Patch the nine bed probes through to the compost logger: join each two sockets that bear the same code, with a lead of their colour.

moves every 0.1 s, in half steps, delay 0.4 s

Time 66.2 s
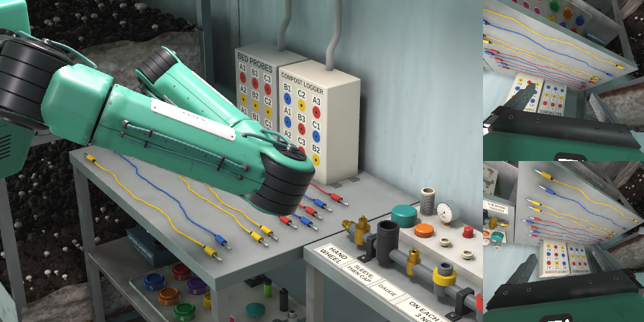C524 R472655645522577560406500534110e511634537 L413671691546571553424500565110e301658682

Le529562413
L500498500e535558410
Le541556406
Le547550402
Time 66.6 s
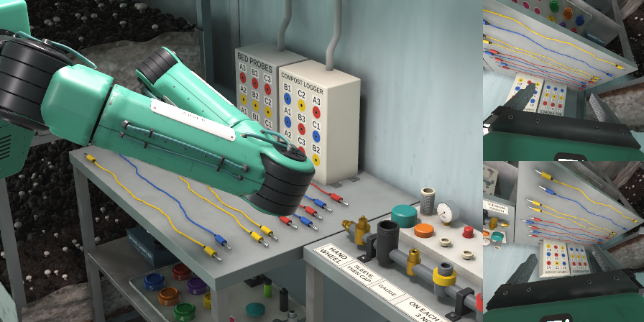C524 R472655645522577560406500534110e511634537 L413671691546571553424500566110e304672666

Le551544401
Le557536400
L497498497e562528400
Le560520409
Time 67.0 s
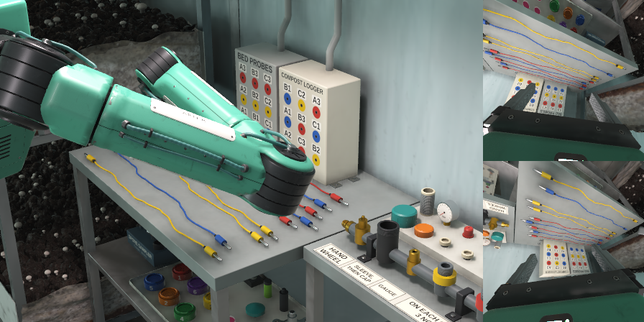C524 R472655644522577560406500534110e511634537 L414671691546571553425500566110e312684647

R497498497 Le539510444
L497500500
hold
hold
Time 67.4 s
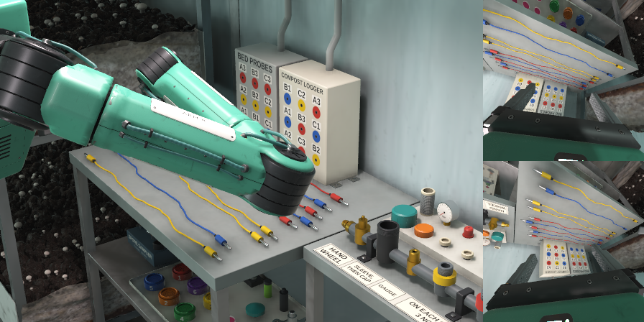C524 R472655644522577560406500534110e511634537 L414671691546571553425501566110e323690626

hold
R499498499 B501501499
B505505496
B513512491
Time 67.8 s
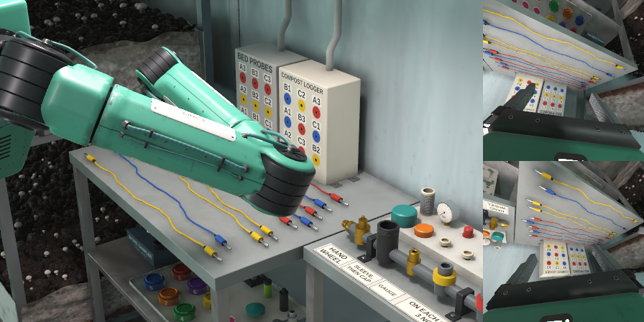C524 R472655644522577560406500534110e511634537 L413672691546571553424500566110e325690624

B522521485
L498502509 B531528479
B537534475
B543540471
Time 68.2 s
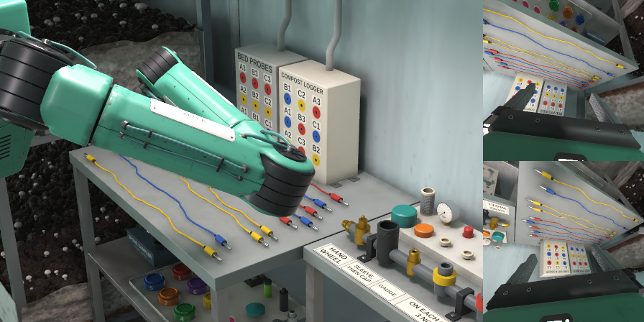C524 R473655645523576560407500536110e511634538 L415671692547571553425500566110e326690627

B547543468
B550545465
B551546465
B551546465
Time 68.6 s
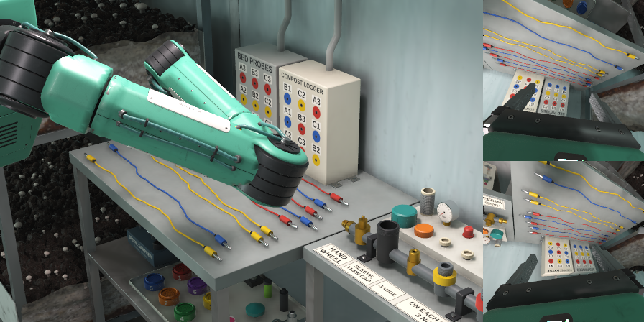C524 R479655659527577558409500542110e508634548 L424672710550571549430500571110e330690650

B549543467
B545540469
B540537473
B533531477
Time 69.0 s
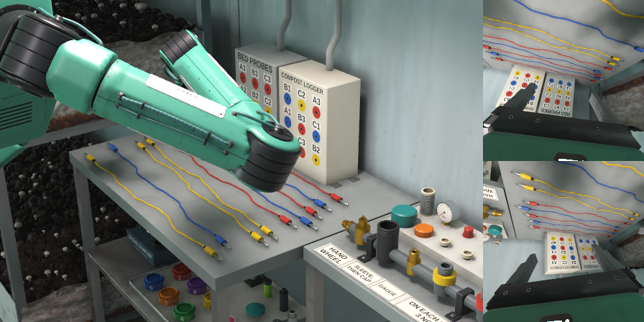C524 R488655675533577555414500551110e507634562 L439672731555571544438500578110e340690681

B526524482
B517516488
B508508494
hold
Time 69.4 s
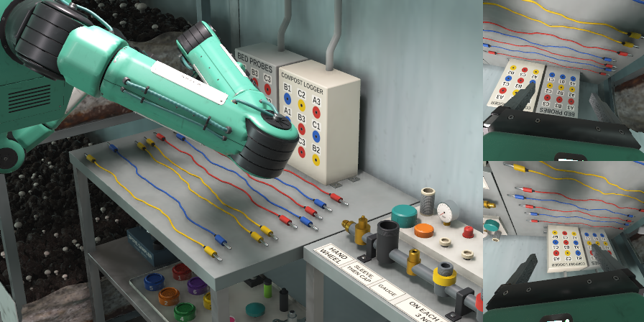C524 R497655687537577552418500558110e506634573 L452672748558571539444500583110e349690705

hold
hold
hold
hold
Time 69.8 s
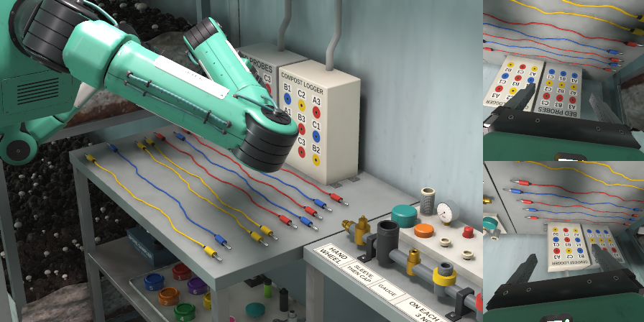C524 R499655690538577551420500560110e506634576 L456672752559571538446500584110e352690712

hold
hold
hold
hold
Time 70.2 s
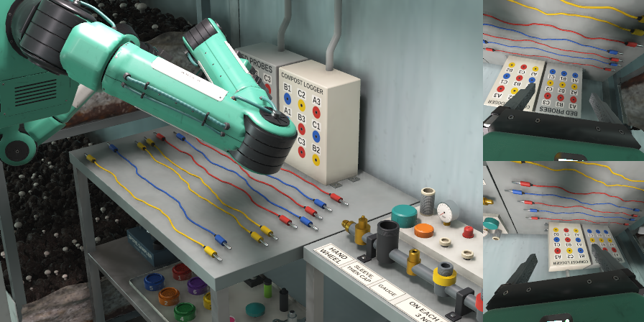C524 R499655690538577551420500560110e506634576 L456672751559571538446500584110e352690712

hold
R509508502500510500496 L498506517500490500493
R520518502501520499488 L498512536500480500482
R528528501500528497500 L496518553500472500500
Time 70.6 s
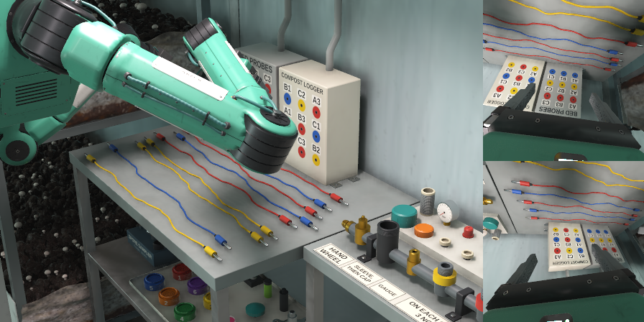C524 R499655690538577551420500560110e506634576 L456671751559571538446500584110e352690712

R535534499500534497493 L492522563500466500489
R538536502501538496500 L493524568500462500500
R540538501501538496492 L494524570500462500488
R538538502501538496500 L494524567503462500500
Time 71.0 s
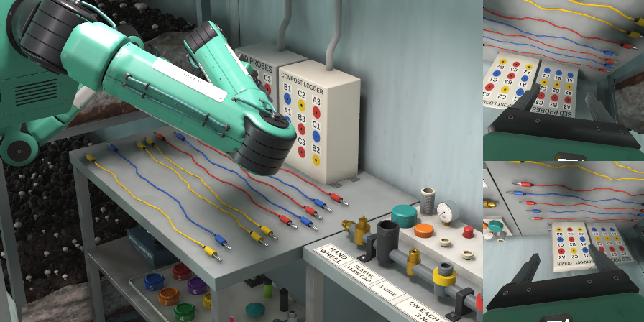C524 R503659690545576547427501569098e505636578 L456674758554571545436500577092e354690711

R538538499501538499493e496514531 L492524566503462500489
R538540499501538499500e508494534 L494526567500460500500
R540538501501538496494e516478539 L495526568500462500490
R543542503501538496500e518472543 L498528568500462500500
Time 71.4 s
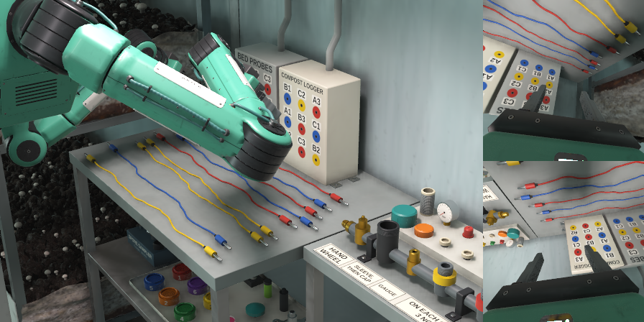C524 R512667690558575533449502586083e503642584 L455679772540571558418500557069e360690709

R544546505500538497496e517474547 L500530572501462501492
R544550507500536497500e513476552 L504532573501462499500
R547556510500536497497e510476557 L508538575501462499495
R553562513503538497500e509472567 L516544578500462500500
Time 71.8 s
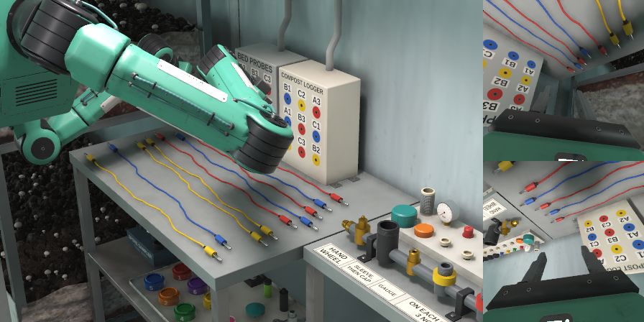C524 R521676691566573516474501597070e506639591 L455685786523571566405500532048e369689709

R558570517503538497500e506472578 L523550582500464500500
R561576522501534499500e501474586 L533554580500468500500
R559574524500530497500e492478590 L537554576500472500500
R548560519501526499500e488484580 L532544563500478500500
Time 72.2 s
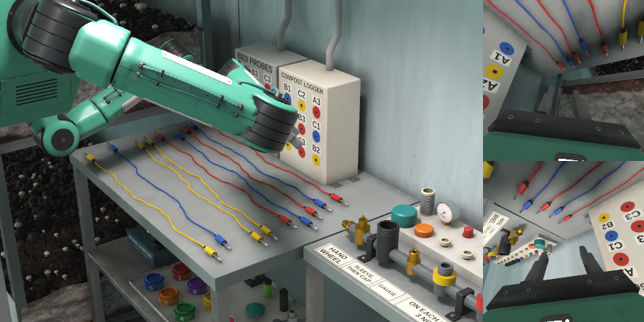C524 R532688693569572498501501600063e508634603 L457693802503571570400500505035e381685715

R535542512501520499500e485492562 L522530544501484499500
R516520503e491496537 L510514522
R503504500e495500514
hold
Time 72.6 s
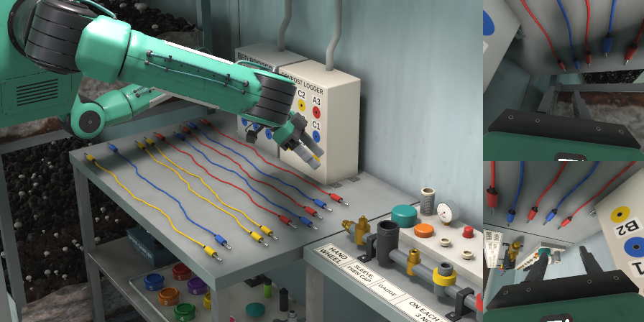C524 R544704697569571483524500597063e507629620 L465705818488571569401499484035e395677725

hold
hold
hold
R497500500
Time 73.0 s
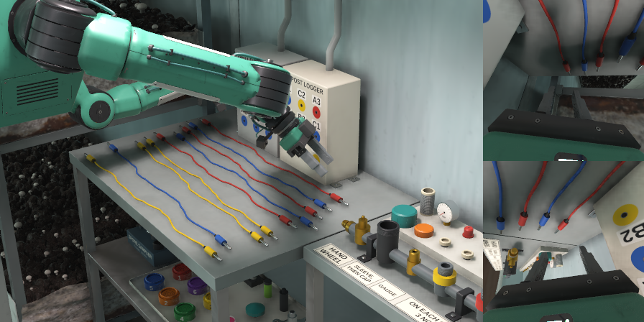C524 R547706698568571480528500596063e506628624 L466706821486570570402500480035e398675728

R496500502
R497498500
hold
hold
